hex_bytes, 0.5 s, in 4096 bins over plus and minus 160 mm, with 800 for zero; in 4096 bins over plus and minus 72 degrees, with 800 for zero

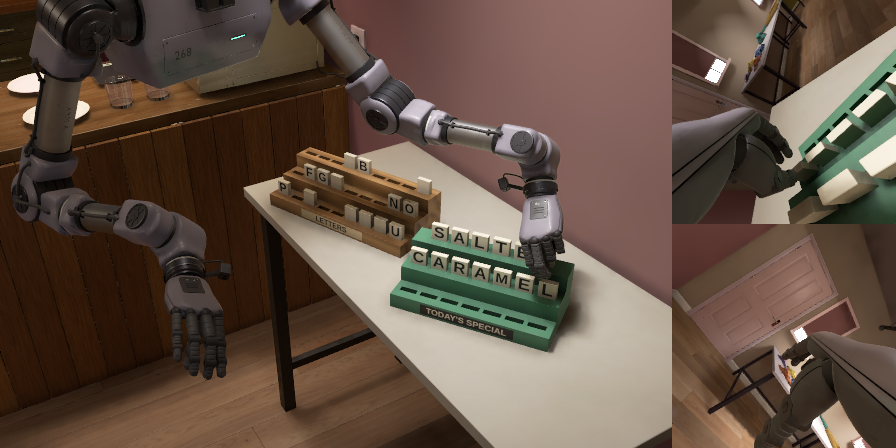R -233 751 842, -7 79 -61, 51 -49 -70, 96, tips 15 -12 123, 26 105 124, 5 106 125, -16 106 122, -40 102 103. L 371 832 1183, 30 94 -17, 43 3 90, 16, tips 15 -31 124, 22 -62 125, 5 -63 126, -11 -40 65, -27 -38 59. Base. Camera 965, -2 52 86, 100 4 0

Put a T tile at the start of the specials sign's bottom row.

800800800800800800000800800800800800800800800800800800800800800800AB79D44B0775879404D3C800800800800800800800800800800800800800800800800800800
